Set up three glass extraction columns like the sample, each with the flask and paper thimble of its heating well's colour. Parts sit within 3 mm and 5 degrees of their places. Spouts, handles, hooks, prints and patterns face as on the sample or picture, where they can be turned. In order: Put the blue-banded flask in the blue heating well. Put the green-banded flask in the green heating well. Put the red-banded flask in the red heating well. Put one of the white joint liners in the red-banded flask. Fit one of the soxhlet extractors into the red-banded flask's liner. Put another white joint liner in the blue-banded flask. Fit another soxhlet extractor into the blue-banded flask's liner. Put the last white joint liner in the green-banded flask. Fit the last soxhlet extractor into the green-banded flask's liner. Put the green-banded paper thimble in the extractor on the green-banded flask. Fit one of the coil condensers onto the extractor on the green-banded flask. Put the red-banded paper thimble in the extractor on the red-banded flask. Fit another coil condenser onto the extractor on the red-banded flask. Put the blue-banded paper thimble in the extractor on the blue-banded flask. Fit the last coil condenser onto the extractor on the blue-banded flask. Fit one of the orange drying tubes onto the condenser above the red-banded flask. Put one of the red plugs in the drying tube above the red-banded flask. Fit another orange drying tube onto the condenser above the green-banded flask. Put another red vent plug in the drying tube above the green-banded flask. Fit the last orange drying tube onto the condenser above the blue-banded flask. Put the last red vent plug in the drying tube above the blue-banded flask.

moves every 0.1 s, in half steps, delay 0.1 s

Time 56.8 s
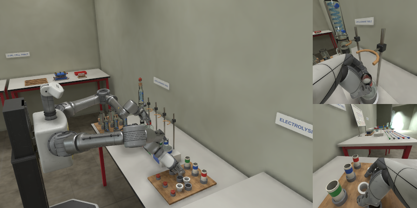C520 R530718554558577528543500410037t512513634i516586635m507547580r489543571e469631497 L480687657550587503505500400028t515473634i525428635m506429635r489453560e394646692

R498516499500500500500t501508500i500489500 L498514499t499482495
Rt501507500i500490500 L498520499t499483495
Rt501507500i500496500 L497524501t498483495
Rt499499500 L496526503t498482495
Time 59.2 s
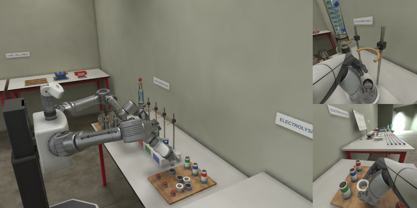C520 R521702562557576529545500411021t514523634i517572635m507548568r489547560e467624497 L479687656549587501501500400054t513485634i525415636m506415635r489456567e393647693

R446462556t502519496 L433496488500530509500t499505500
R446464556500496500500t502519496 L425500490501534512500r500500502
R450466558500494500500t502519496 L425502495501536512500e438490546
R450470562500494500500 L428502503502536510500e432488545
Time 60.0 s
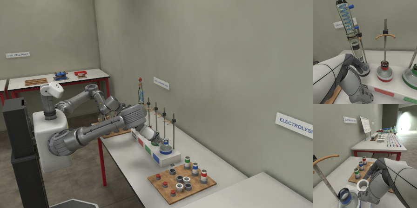C520 R499688591555576534552500415021t514523634i517572635m507548568r489547560e467615521 L449687658531593482450501414069t512492634i526407636m507407635r489457571e362642713

R459484571500494500500 L458490551503536508500
R463486573500494500500 L461490557504536506500
R463488571500494500500 L465488563506536505500
R463488573502494501500 L470488568506534505500
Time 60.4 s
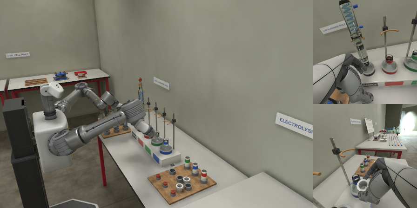C520 R491685605554577535555499417021t514523634i517572635m507548568r489547560e466614532 L441685669522595479430500428069t512492634i526407636m507407635r489457571e345640718

R467488573502494501500 L472488567506534505500e413478505
R471488575501494498500 L472486567506536505500e423476498
R474488576501494498500 L475486566507536503500e436480496
R481488577500494500500 L475488566507534503500
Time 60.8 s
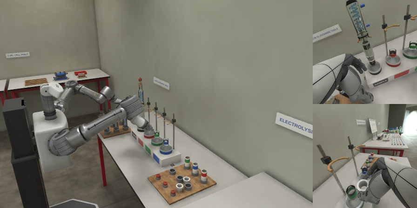C520 R484683622552577537559499419021t514523634i517572635m507548568r489547560e463614547 L434683684512597479414500449069t512492634i526407636m507407635r489457571e326635719

R487488578502494501500 L476490564509534504500
R489488579503494499500 L476490564510536503500
R491490578503494499500 L478488565510536503500
R496492573501494498500 L476488564510536503500
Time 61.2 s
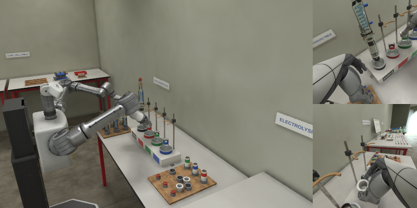C520 R481681640551577539562500421021t514523634i517572635m507548568r489547560e458616562 L429681699505598483403500474069t512492634i526407636m507407635r489457571e315632718

R500496569 L476490564511536501500
R500502555502496501500 L477490567509536500500
R499508539502496501500 L477490567509536500500
R502510519 L476490564511534501500
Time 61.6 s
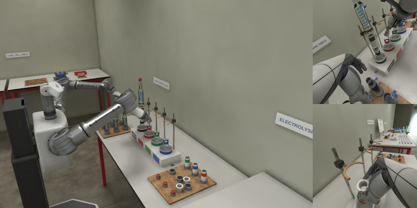C520 R481681654549577540564500423021t514523634i517572635m507548568r489547560e453619573 L424680714500599488400501501069t512492634i526407636m507407635r489457571e310631717

R500512504501498498500 L476492564511534501500
R499508497 L476496564510536498500
L477498562510536498500e518508504
L481504553510534498500e524506505
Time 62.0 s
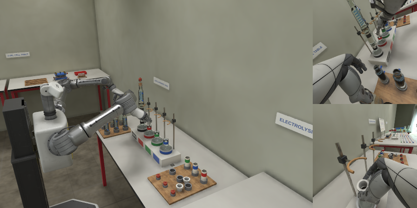C520 R481683656549577541565499424021t514523634i517572635m507548568r489547560e452621576 L418679731499600496405501530069t512492634i526407636m507407635r489457571e311632717

L485510541507530499500
L491514524504520500500
L496516509503510499500
L498510499
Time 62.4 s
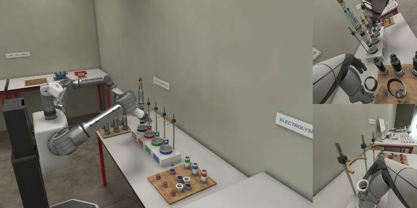C520 R481683656549577541565499424021t514523634i517572635m507548568r489547560e452621575 L416682737500600499411500545069t512492634i526407636m507407635r489457571e314633718

hold
L499498497502500501500
hold
hold
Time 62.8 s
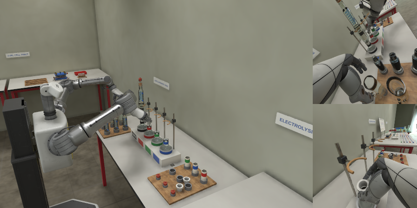C520 R481683656549577541565499424021t514523634i517572635m507548568r489547560e452621575 L416683737500600500411500546069t512492634i526407636m507407635r489457571e314634718

L499496497
hold
R498500495 L501494494
hold
R500498496
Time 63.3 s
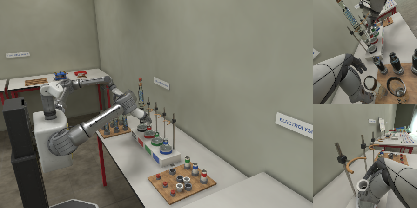C520 R481684656549577541565499424021t514523634i517572635m507548568r489547560e452621575 L416683737500600500411500546069t512492634i526407636m507407635r489457571e314634718

hold
hold
L499512497t500498500i500501500m500502500
L499526497t501495500i500505500m500505500
L499528497t501492500i500508500m500508500
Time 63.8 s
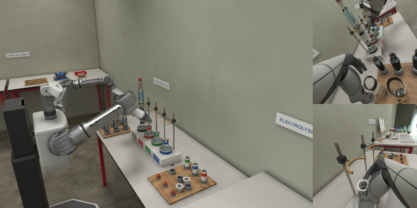C520 R481683656549577541565499424021t514523634i517572635m507548568r489547560e452621575 L416684737500600500411500546068t512491634i526407636m507407635r489457571e314634718

L499520497t502490500i500510500m500510500
L499508497t502490500i500510500m500511500
Rt505519496i502483495 Lt502490500i500511500m500511500
Lt502491500i500511500m500511500
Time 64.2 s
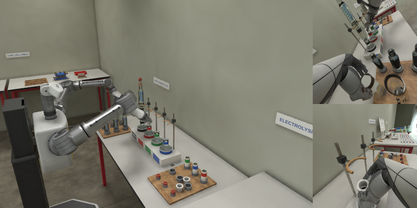C520 R481683656549577541565499424021t514523634i517572635m507548568r489547560e452621575 L416689737500600500411500546046t513480634i526418636m506419635r489457571e314635718

Lt500502500i500506500m501500500
L499498497t501491498i499503499m500504498r500500499
Lt502479495i499506498m500508497r500500497
Lt502475493i499509497m499510496
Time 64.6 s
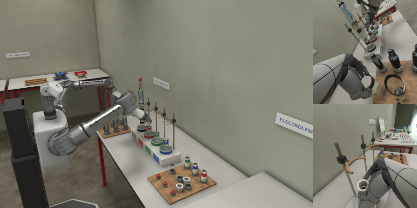C520 R481683656549577541565499424021t514523634i516572635m507548568r489547560e452621575 L416689737500600500411500546038t514478634i526424636m507423635r489457571e314635718

Rt505519496 Lt501481496i499508498m500509497r500500497
R499502497t505519496 Lt502481496i499510498m500511497r500500497
R499508497503500499500t505519496 Lt501481496r500500497
R499514497t505519496 Lt502481496r500500497
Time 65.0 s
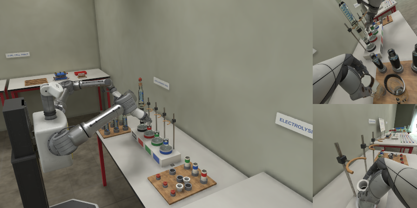C520 R481684656549577541565499424021t514523634i516572635m507548568r489547560e452621575 L416689737500600500411500546037t514477634i526424635m507423635r489457567e314635718

R500518496t505519496 Lt502480496r500499497
R499520497t505519496 Lt502480496r500499497
R499522497t505519496 Lt502480496r500499497
R499520497t505519496 Lt502480496r500499498
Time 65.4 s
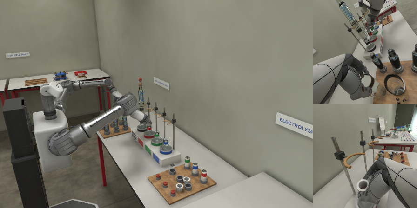C520 R481688656550576542565500424021t514523634i516572635m507548568r489547560e453624576 L416689737500600500411500546037t514477634i526425636m507424635r489456563e314635718

R499516497t505519496 Lt502480496
R499512497t505519496 Lt502480496r500498499
Rt505519496 Lt502480496
Rt505519496 Lt502480495
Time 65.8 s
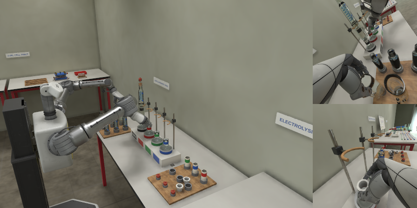C520 R481691656550576542565500424021t514523634i516572635m507548568r489547560e453625576 L416689737500600500411500546037t514477634i526425636m507424635r489454561e314635718

Rt505519496 Lt502480495
Rt505519496 Lt502480496
Rt505519496 Lt502480496
Rt505519496 Lt502480496
Rt503510498i501491498 L499492497t502480496
Rt500501500i500499500 L499480497t502480495
Rt500499500i500501500 L499464497
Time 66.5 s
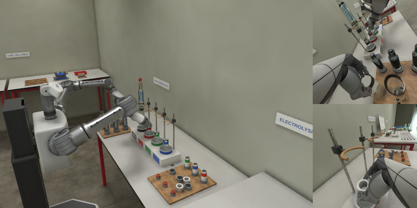C520 R481692656550576542565500424022t514523634i516572635m507548568r489547560e453625576 L416688737500600500411500546037t514477634i526425636m507424636r489453560e314635718

R499498497 L499450497
R499492497t500499500i500501500 L501436494500498500500t503479495
R499480497t500499500 L502422487500492500500t503476494i498512497m499513496
R501466494t499495500i500505500m500500501 L502410481500488500500t503473492i498513496m499514495
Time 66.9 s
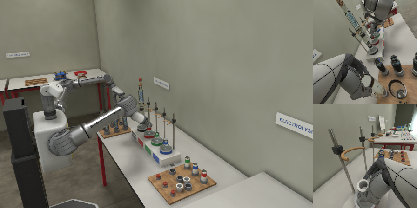C520 R481691656550576542565500424025t514521634i516574635m507548568r489547560e453625576 L416677736500600500410500544036t514477634i526425636m507424636r489453560e314633718

R500456487t499493500i500511500m500499506r500498505 L503400470500486500500t504472492i498514496e502472492
R500460467499500502500t498491500i500513500r500499505 L507396463500484500500t504472492e506468492
R506472436496500503500t499492500i500511500m499500507r500499506 L507398459500484500500t503472492e508474493
R511484412t499496500m499500506r500499505 L508400455502482501500t503472492e514474494
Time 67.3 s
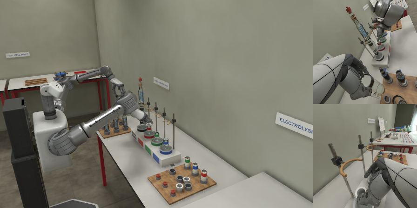C520 R481683651549577541565500424038t512512634i516586635m507547574r489546565e454620572 L417655730500600500406500534036t514477634i526425635m507424635r489453560e314627716

R513496400498502504500t500499500i500503500m500500505r500499505 L511400454500482500500t503472492e519474493
R515502394497502505500t500501500r500498504 L513402451500482500500t503472492e521474493
R518510393496500505500 L514404449500480500500t503472492
R522516395496500505500m500500501 L514406447500478500500t503472492
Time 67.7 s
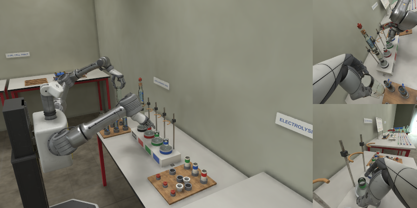C520 R485683629547578540564500424043t512510634i516591635m507547579r489544571e461615555 L420635720500600500402500520036t514477634i526425635m507424635r489453560e317621715

R527518398 L518408444500476500500t503472492
R532522398496502503500 L522412440500474500500t503472492
R535524399496502505500e512502415 L529418434500472500500t504472492
R538526403496500505500 L538430430500468500500t504472492e555456478
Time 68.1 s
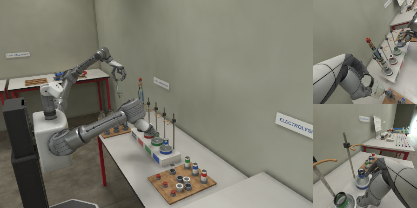C520 R491687607545580538564500423042t512511634i516591635m507547580r489543571e466615534 L425615708500600500400500501036t514476634i526425635m507424635r489453560e325614712

R538526403496500505500 L544446428500466500500t504472492
R538528403 L548460428502464501500t504472492
R539528406496500503500 L552472429502464501500t504472492
R537528405496500503500 L554478430501464498500t504472492
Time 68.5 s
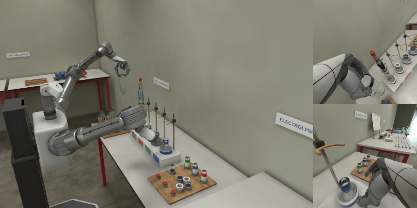C520 R499694586543582537565500424042t512511634i516591635m507547580r489543571e467616514 L435605693499600500403499475036t514476634i526425635m507424635r489453560e337604707

R533526403496500503500 L554482430501464498500t504472492
R533526400496502503500 L555488431500464500500t504472492e572466452
R534524401498502504500 L561494434500464500500t504472492e575466445
R533524403498500504500 L566502436501464498500t504472492e579474442
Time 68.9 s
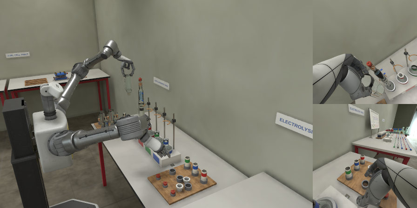C520 R508701563541585535564500423042t512511634i516591635m507547580r489543571e463620490 L449602677499600500416499446036t514476634i526425635m507424635r489453560e356595695

R533522403496500503500 L572510439501466498500t504472492e584482441
R533520403496500503500 L575520445501466498500t504472492e587488435
R535520404496500503500 L579530451500464500500t504472492
R537522405496500503500e468512442 L578542453500466500500t504472492
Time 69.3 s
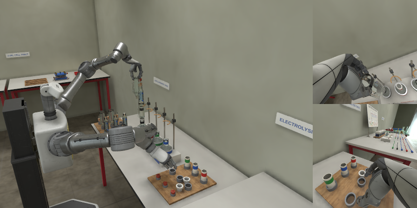C520 R515705544539586533565500424042t512511634i516591635m507547580r489543571e458622476 L464605666500600500431500428036t514476634i526425635m507424635r489453560e370592685

R538522407496500503500e469510449 L575554459503466499500t504472492
R532524415e473510458 L561562470501470498500t504472492
R528526429497500501500 L541566480501478498500t504472492m499514495
R519524451497500501500 L521558493501486498500t504472492
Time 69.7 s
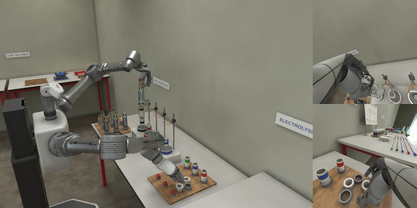C520 R524712522536588531565500424042t512511634i516591635m507547580r489543571e450625463 L481619657499600500451500413036t514476634i526425635m506424635r489453560e389596670

R507522477 L505542498t504472492
R501514494 L497524501500498500500t504472492
Lt503472492
Lt503472492
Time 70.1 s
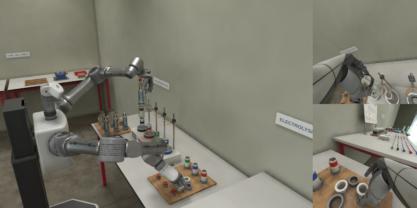C520 R526716519536588531565500424042t512511634i516591635m507547580r489543571e449627462 L482626657500600500454500411036t514476634i526425635m506424635r489453560e390599671

Lt503472492
Lt503472492
Lt503472492m500514495
Lt503472492
R496496503 L496498505t503472492
R496496505 L496500505t503472492
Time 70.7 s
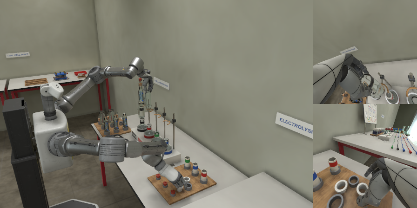C520 R526716519536588531565500424042t512511634i516591635m507547580r489543571e450627462 L482626657500600500454500411036t514476634i526425635m506424635r489453560e391599671

Lt503472492
Lt503472492
Lt503472492
Rt500499500i500499500 Lt503472492
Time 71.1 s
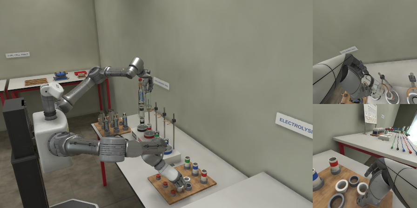C520 R525716520536588531565500424042t512511634i516591635m507547580r489543571e450627462 L482626657500600500454500411036t514476634i526425635m506424635r489453560e390599671

R498506499499500502500t500502500i500496500 L496500500t503472492
R498518499t501506500i500492500 L496502500t503472492
R500522500t501509500i500490500 L496508500497500501500t503472492
R500518500t501509500i500490500 L496516500t503472492
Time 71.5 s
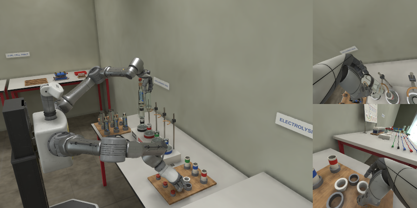C520 R525719520535588531565500424036t513514634i516585635m507547580r489543571e451627463 L481627657500600500454500411036t514476634i526425635m506424635r489453560e390599671

R498510499t501508500i500490500 L496532500t503472492
Rt501507500i500495500 L497550501t503472492e505518513
Rt501508500i500495500 L497566501t503472492
Rt499499500 L496576500t503472492
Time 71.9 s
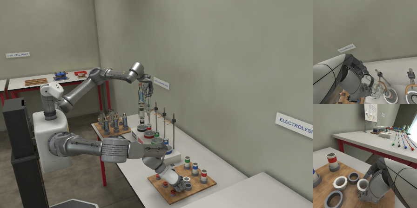C520 R526721519535588531565500424022t514523634i516576636m507547580r489543571e452629464 L481636657499600500454499411036t514476634i526425635m506424635r489453560e390602674

Rt500504499i501489498m500500498r500501498 L497570501t503472492
Rt500512497i502483495m500500496r500500497 L497556501t503472492
Rt501518496i502482495r500500497 L496540500t503472492
Rt501518496i502485496m500500497r500500497 L496530500t503472492
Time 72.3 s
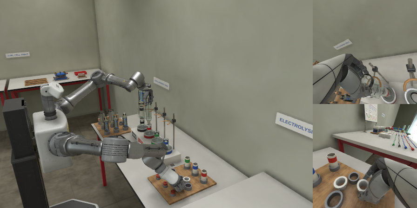C520 R526721519535588530565500424021t514522634i516572635m507547577r489543569e452629464 L481651657499600499454499411036t514476634i526425635m506424635r489453560e391608679

Rt502521495i503483495m500500497r500500497 L496524503t503472492
Rt502520496i503482495m500500497r500500497 L496524503t503472492
Rt501519496m500500497r500501497 L497526501t503472492i498513497
Rt501519496m500500497r500501497 L499524502t503473492e505508498
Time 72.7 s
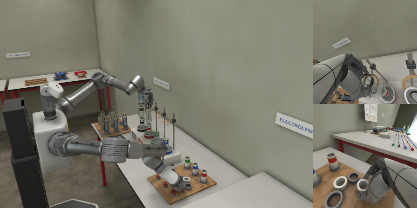C520 R525721519535588531565500424020t514523634i517572635m507547574r489544565e452628464 L481656657499600499454499411036t514477634i526425635m506424635r489453560e392611681

Rt501519496m500500497r500501497 L499518502t503473492
Rt501519496m500500497r500501497 Lt503472492
Rt501519496m500501497 Lt503472492
Rt501519496r500501499 Lt503472492
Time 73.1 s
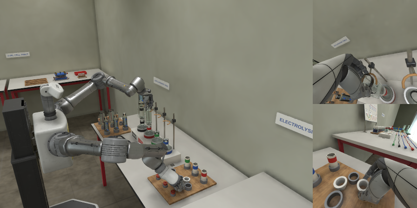C520 R525721519535588531565500424021t514523634i517572635m507548569r489545561e452629464 L481658657499600499454499411036t514477634i526425635m506424635r489453560e392612681

Rt501519496r500501499 Lt503473492
Rt501519496 Lt503473492
Rt502519496 Lt502475493i498512497m500513496
R497492501t502519496 Lt501489498i499505499m500506498
R497486501t502519496 L497502501t500500501i501500500m499500500
R497474501t502519496 L496500500t500501500i500499500m500499500
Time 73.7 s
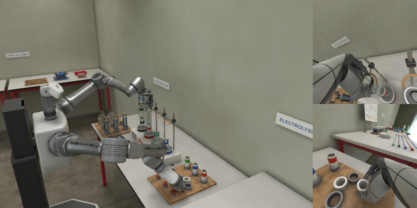C520 R525720519535588531565500424021t514523634i517572635m507548568r489546560e452629464 L482658657499600499454499411037t514478634i525425635m506424635r489453560e392612681

R497462501t502519496 L496498500i500499500m500499500
R496456503t502519496 L497488501t500500499i500499500m500499500
R494456508500502500500t502519496 L497476501t500501500i500498500m500498500
R483460521t502519496 L493466501500504500500t499504500i500494500m500494500r500501502
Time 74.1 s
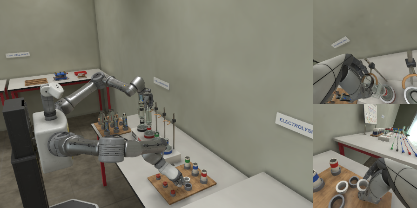C520 R525713520536588530565500424021t514523634i517572635m507548568r489546560e449627462 L481657657499600499454499411041t514480634i526423635m506422635r489453560e392611681

R473462538500504500500t502519496e510482520 L490462502500510500500t499507500i500491500m501492500r500502505
R466464552500506500500t502519496 L478466500501520498500t499509500i500489500m501490500r500503507
R462468564500508500500t502519496 L464472501501528498500t499509500i500489500m500490500r500502507
R462470570500508500500t502519496 L453480502500534500500m500493500r500501505
